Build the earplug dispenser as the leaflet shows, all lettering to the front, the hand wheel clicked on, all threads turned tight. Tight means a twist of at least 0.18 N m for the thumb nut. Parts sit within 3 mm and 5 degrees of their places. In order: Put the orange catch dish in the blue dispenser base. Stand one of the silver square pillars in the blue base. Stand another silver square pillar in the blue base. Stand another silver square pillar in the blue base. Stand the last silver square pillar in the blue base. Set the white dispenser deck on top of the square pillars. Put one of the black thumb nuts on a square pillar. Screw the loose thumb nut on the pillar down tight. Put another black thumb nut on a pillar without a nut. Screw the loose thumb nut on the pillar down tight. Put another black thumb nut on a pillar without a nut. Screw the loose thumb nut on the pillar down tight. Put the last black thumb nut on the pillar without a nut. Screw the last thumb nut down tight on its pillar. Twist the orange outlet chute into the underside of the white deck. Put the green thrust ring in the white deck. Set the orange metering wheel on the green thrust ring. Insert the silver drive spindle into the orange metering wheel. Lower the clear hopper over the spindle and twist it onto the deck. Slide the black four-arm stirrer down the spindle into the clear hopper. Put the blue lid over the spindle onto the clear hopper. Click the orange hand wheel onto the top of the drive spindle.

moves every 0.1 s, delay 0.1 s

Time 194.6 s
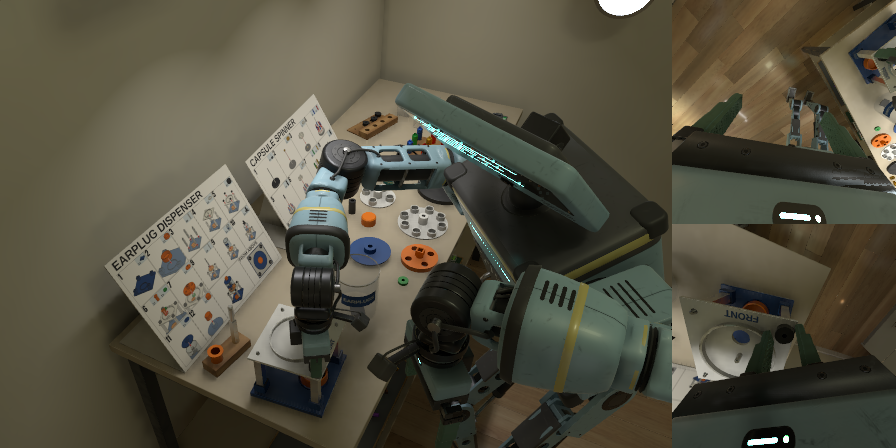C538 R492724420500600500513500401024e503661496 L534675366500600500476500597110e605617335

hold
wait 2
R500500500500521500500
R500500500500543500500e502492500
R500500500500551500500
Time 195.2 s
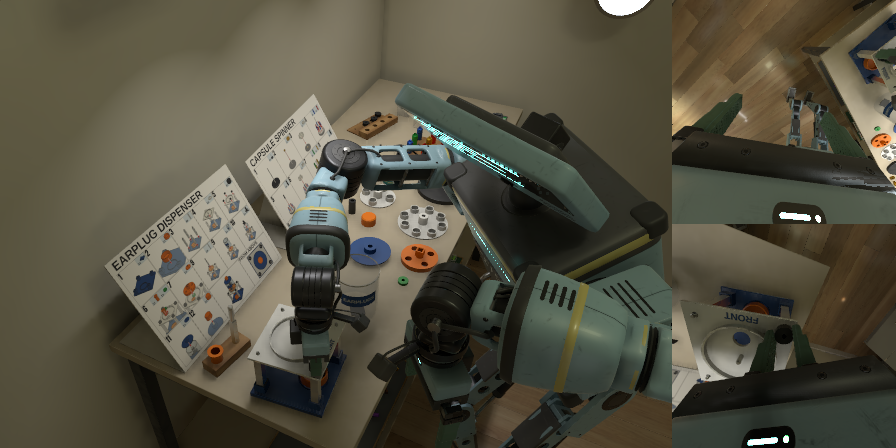C538 R492724420500600500492500400024e504659496 L534675366500600500476500597110e605617335

R500500500500552500500
R500500500500552500500
R500500500500552500500
R500500501500552500500e502491499
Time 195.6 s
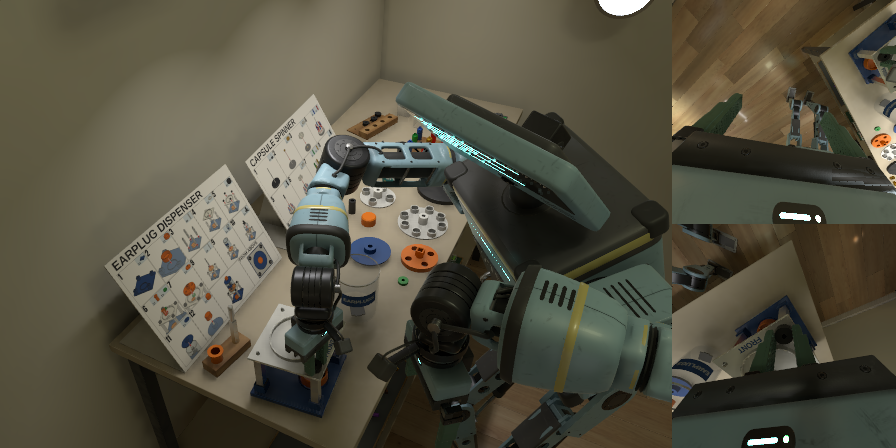C538 R492725420500600499425499434024e504657495 L534675366500600500476500597110e605617335

R500500501500552500500
R500500500501552499500
R500500500500552499500
R500500500500552500500e504490497
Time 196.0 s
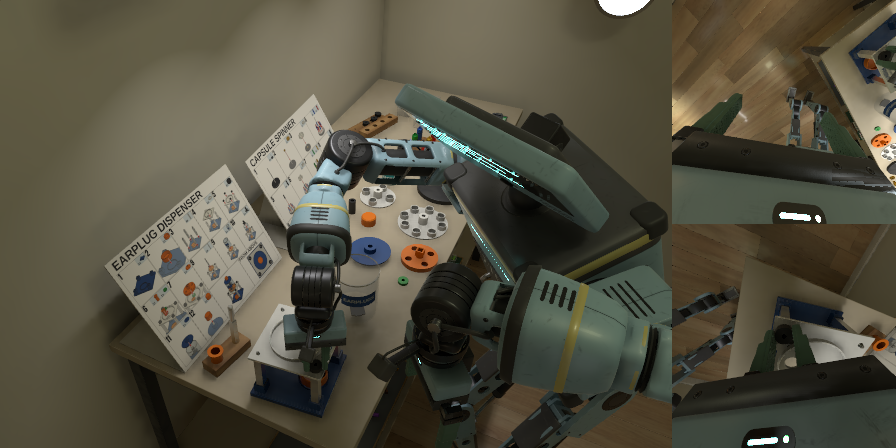C538 R492725420500600499400500506024e505654494 L534675366500600500476500597110e605617335

R501500501500552500500
R501500500501552500500
R500500500501552500500
R500500500500552500500
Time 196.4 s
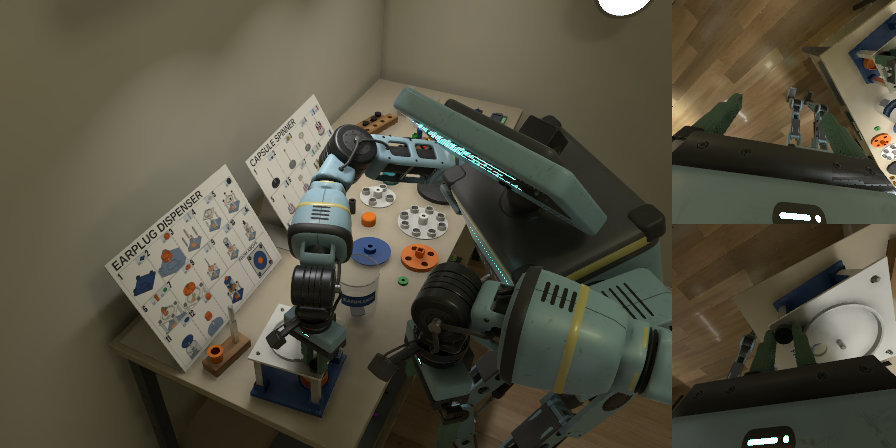C538 R492725420499600500433500574024e507649493 L534675366500600500476500597110e605618335

R500500500500552500500e505489495
R500500500500552500500
R500500500500552500500
R500500500500552500500
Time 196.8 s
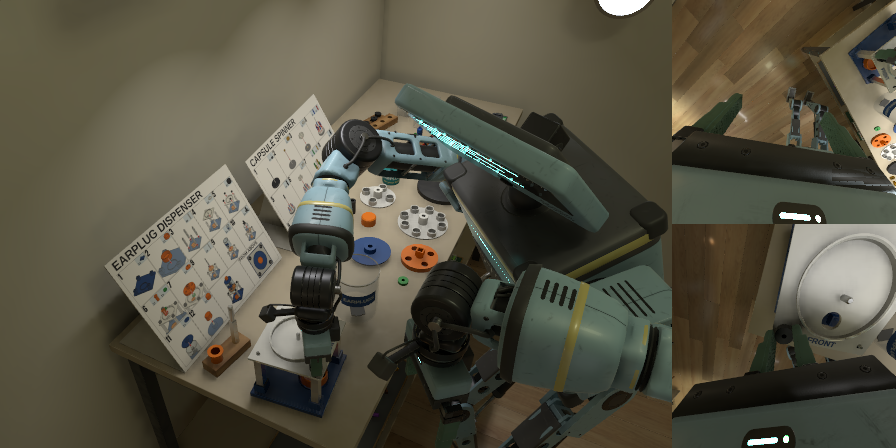C538 R492725420500600500504500600024e509645491 L534675366500600500476500597110e605617335

R500500500500552500500e508488492
R500500500500552500500
R500500500500552500500
R500500500500551500500
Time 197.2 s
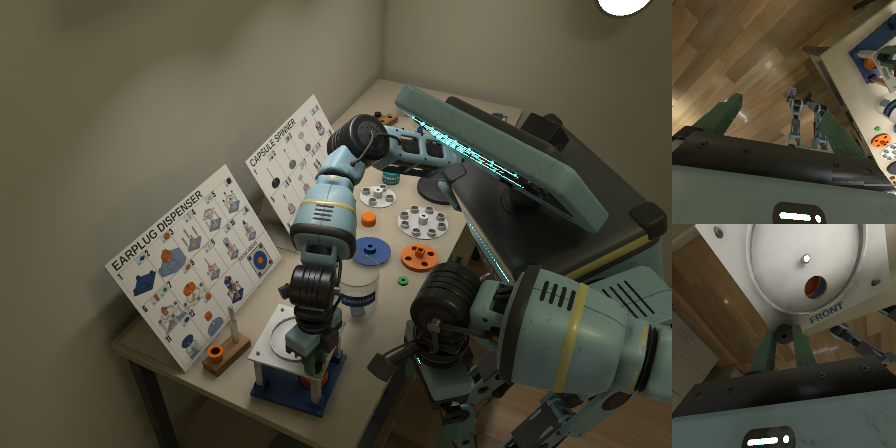C538 R492725420500600499573501568024e513640488 L534675366500600500476500597110e605618335

R500499500501548500510
R500499500501530500500
R500500500500511500500
hold
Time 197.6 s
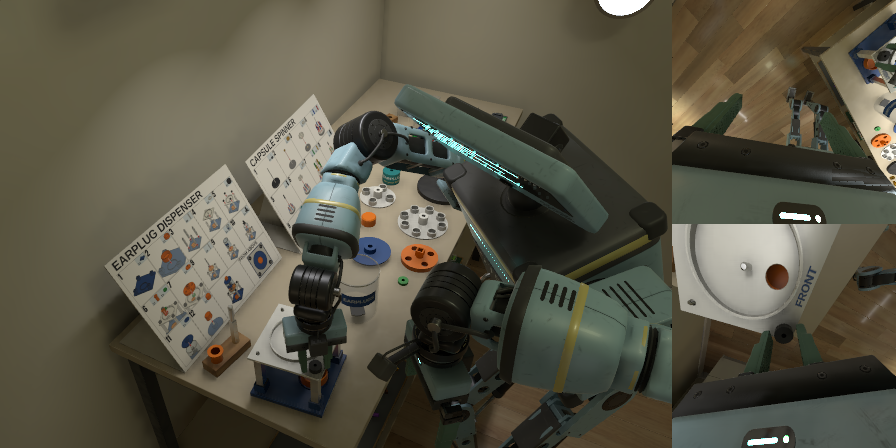C538 R492725420500600500598500520034e515638486 L534675366500600500476500597110e605618335

R500500501500496500500
R500500500500478500500
R500500500500459500500
R500500500500450500500
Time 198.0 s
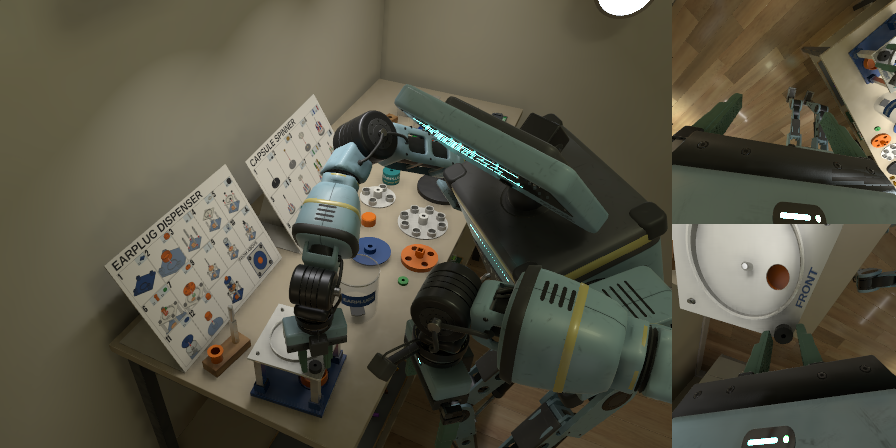C538 R492725420500600500592500540034e513640488 L534675366500600500476500597110e605618335

R500500500500449500500
R500500500500449500500
R500500500500448500500e494509505
R500500500500448500500
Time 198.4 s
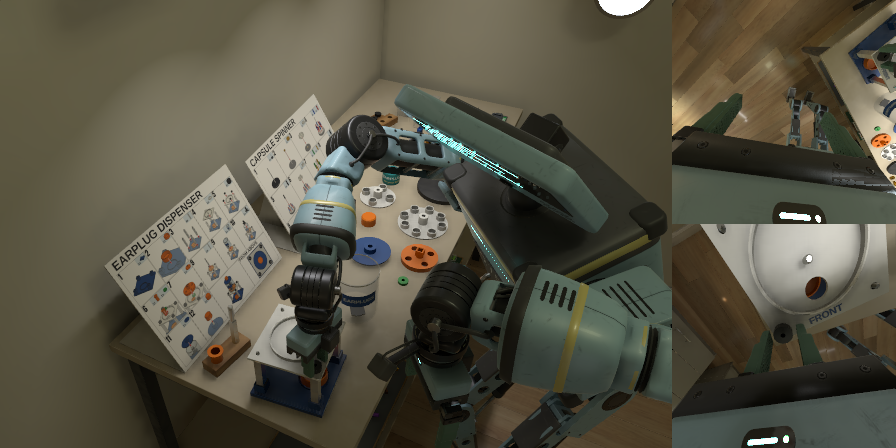C538 R492725420500600500538500592034e510644491 L534675366500600500476500597110e605618335

R500501499500448500500
R500500500500449500500
R500500500500449500500
R500500500500448500500
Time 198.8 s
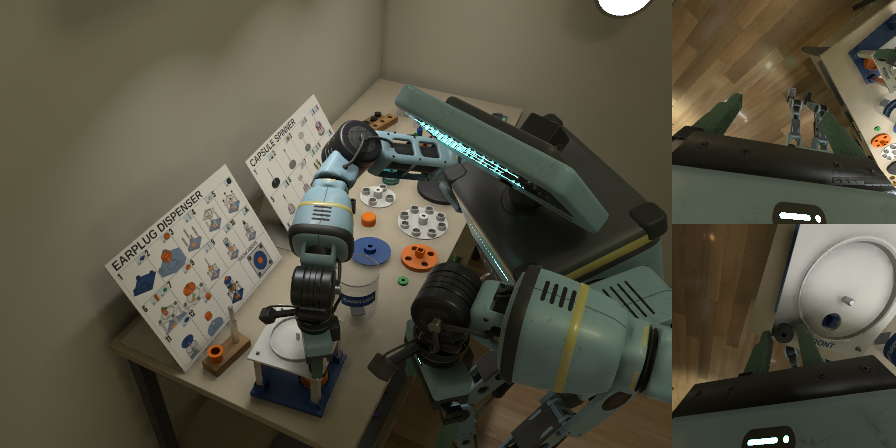C538 R492725420500600500472500596034e508648492 L534675366500600500476500597110e605618335

R500501500500448500500e496509503
R500500500500448500500
R500500500500448500500
R500500500500448500500
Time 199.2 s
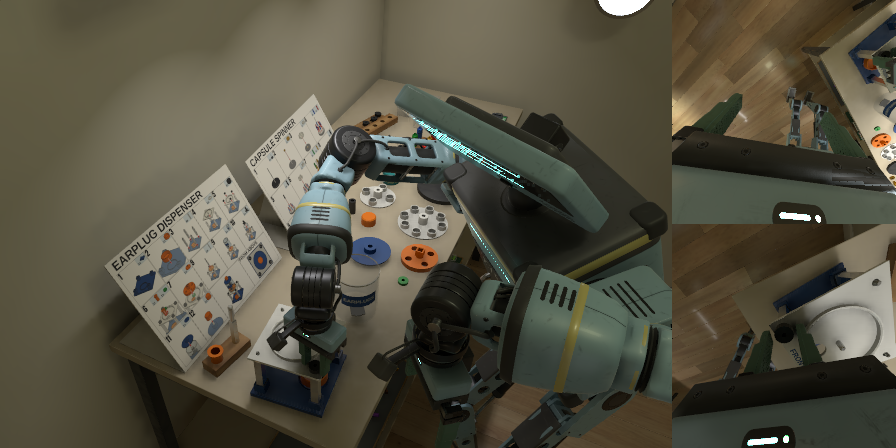C538 R492725420500600500413500549034e506652494 L534675366500600500476500597110e605618335

R500500500500448499500e497508502
R500500500500449499500
R500501500500449500500
R500500500500448500500
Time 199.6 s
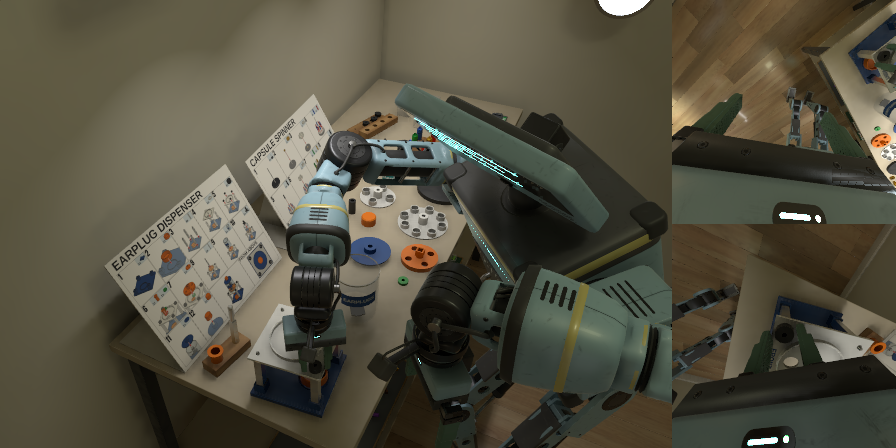C538 R492725420500600500404500473034e505656495 L534675366500600500476500597110e605618335

R500500500500448500500e499504502
R500500500500448500500
R500500500500448500500
R500500500500448500500
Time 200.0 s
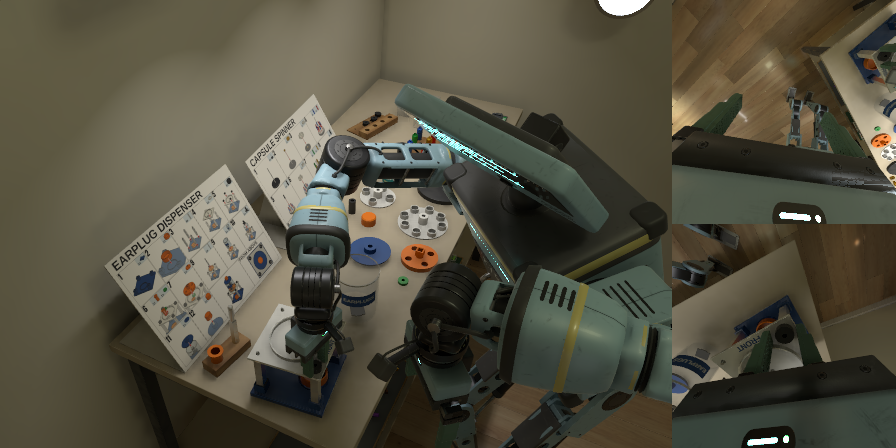C538 R492725420500600500458500409034e504659495 L534675366500600500476500597110e605618335

R500500500500452500500
R500500500500470500500
R500500500500489499500
hold
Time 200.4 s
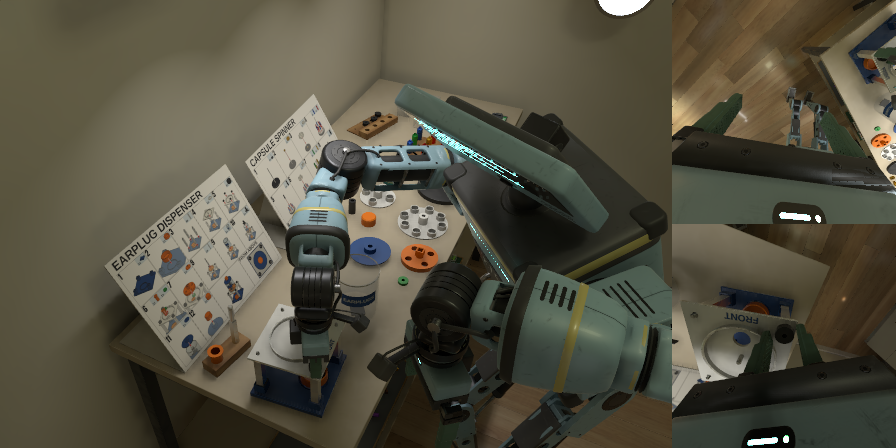C538 R492724420500600500512500401034e503661496 L534675366500600500476500597110e605618335

R500501500500500500480
hold
hold
hold
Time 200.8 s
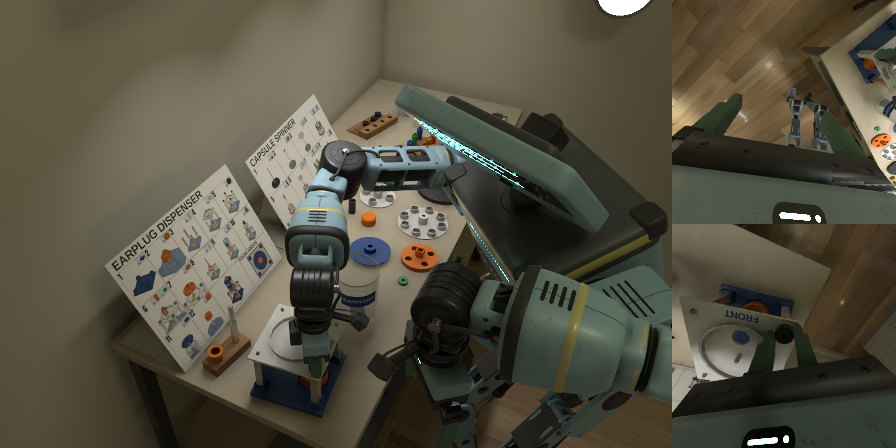C538 R492725420500600500513500401025e503661496 L534675366500600500476500597110e605618335

hold
hold
R500500500500522500500e501495499
R500500500500543500500
R500500500500551500500
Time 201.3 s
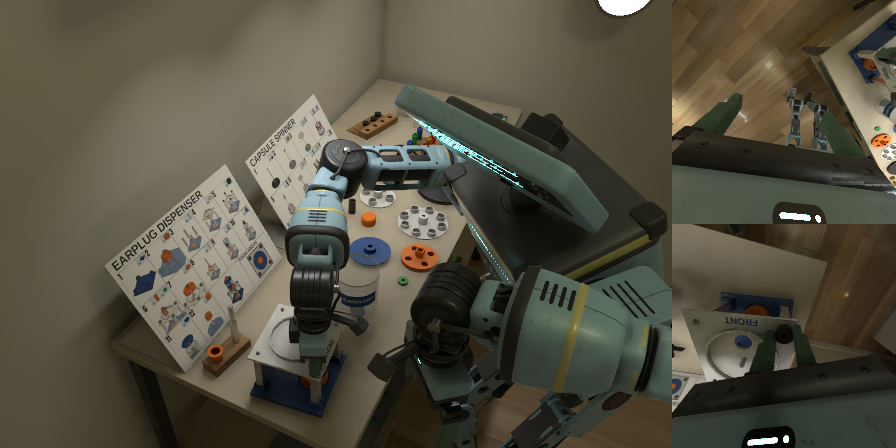C538 R492725420500600500482500402024e503660496 L534675366500600500476500597110e605618335

R500500500500552500500
R500500500500552500500e502491497
R500500500501552500500
R500500500501552500500
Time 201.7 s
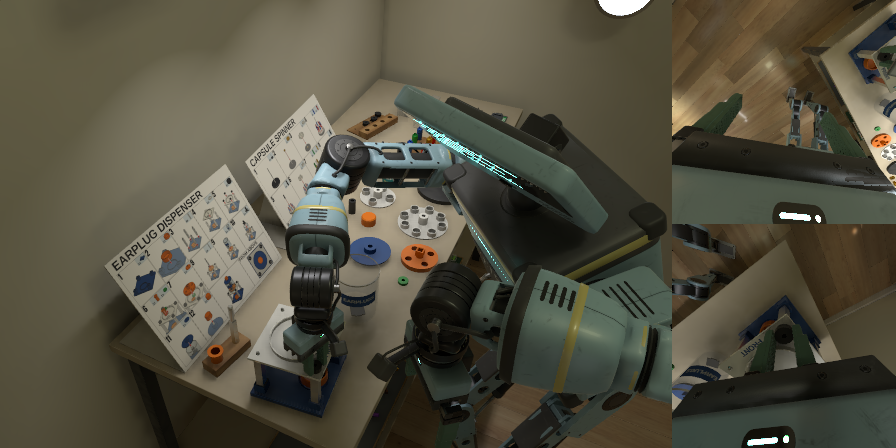C538 R492725420500600499424500435024e504658495 L534676366500600500476500597110e605618335

R500500501500552500500
R500500501500552500500
R500500500500551500500
R501500500501551500500e504490496
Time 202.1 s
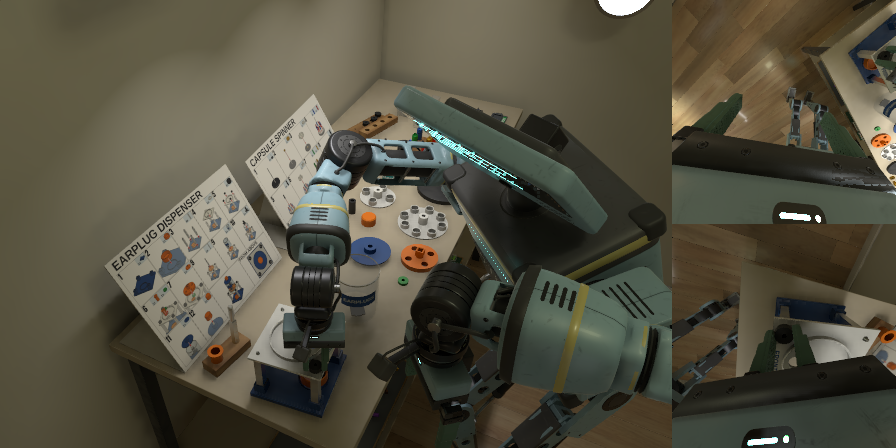C538 R492725420500600499401500515024e505654495 L534675366500600500476500597110e605618335

R501500500501552500500
R500500500500552500500
R500500500500552500500
R500500500500552500500e505490496
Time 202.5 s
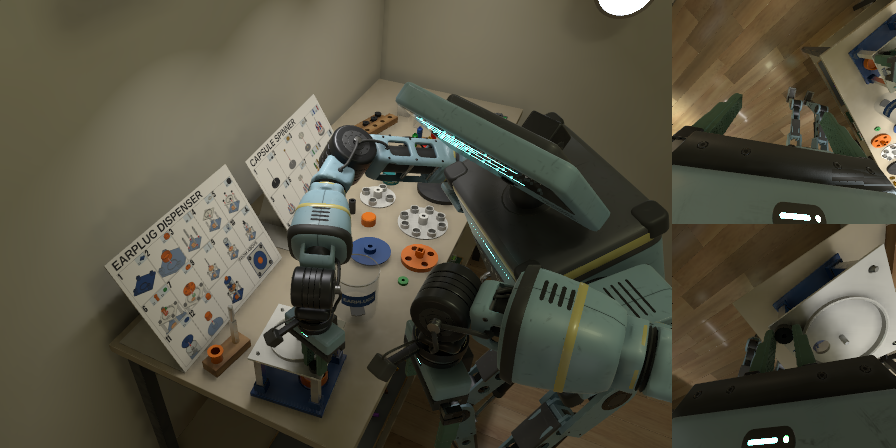C538 R492725420500600500440500580024e507650493 L534675366500600500476500597110e605617335

R500500500500552500500
R500500500500552500500
R500500500500552500500
R500500500500552500500e507487495
